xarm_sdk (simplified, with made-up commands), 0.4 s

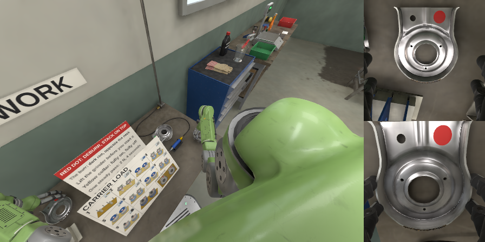R 419 -453 21, 0 0 -100, -29 96 0, 110, tips 19 -64 147, 18 62 147, -18 62 148, -18 -63 147. L 496 488 89, -1 0 -100, 47 -88 0, 126, tips 18 74 147, 18 -74 147, -18 -74 147, -18 74 147. Base. Camera 95 -43 844, 49 -35 -80, -57 -82 0
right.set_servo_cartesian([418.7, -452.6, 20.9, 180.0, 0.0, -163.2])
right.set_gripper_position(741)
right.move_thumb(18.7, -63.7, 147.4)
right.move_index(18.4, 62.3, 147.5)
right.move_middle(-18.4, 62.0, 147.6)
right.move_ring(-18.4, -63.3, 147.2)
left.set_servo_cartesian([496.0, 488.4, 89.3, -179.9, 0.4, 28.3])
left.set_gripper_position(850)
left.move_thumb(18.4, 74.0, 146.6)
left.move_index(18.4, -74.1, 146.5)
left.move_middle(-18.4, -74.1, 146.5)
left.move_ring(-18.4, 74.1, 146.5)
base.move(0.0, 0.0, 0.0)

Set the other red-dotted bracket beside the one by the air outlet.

right.set_servo_cartesian([418.5, -452.2, 21.7, 180.1, 0.0, -163.2])
right.set_gripper_position(643)
right.move_thumb(18.6, -43.9, 149.2)
right.move_index(19.4, 31.5, 149.2)
right.move_middle(-17.4, 31.2, 149.3)
right.move_ring(-17.4, -33.2, 149.3)
left.set_servo_cartesian([493.9, 485.4, 48.8, -180.1, -0.2, 28.9])
base.move(0.1, 0.0, 0.0)
